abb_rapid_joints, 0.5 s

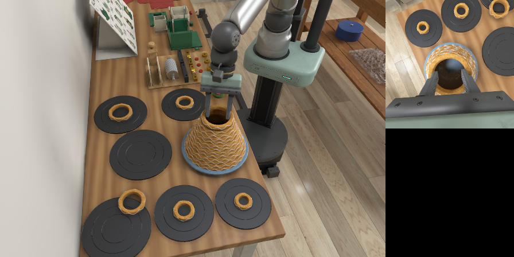R joints -17 29 -25 90 27 48 141, 657 17 991, 32 12 -94, 35 -94 0, 50. Torso joints 460. Camera 1236 255 1621, -58 -33 -75, -49 87 0
MoveAbsJ [-17.0,29.2,-25.0,89.6,27.0,47.7,140.7], vmax, fine, tool0;
g_MoveTo 50.1;
Set_torso [459.8];

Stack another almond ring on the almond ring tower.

MoveAbsJ [-16.5,29.6,-24.6,90.0,27.8,47.2,139.9], vmax, fine, tool0;
g_MoveTo 45.0;
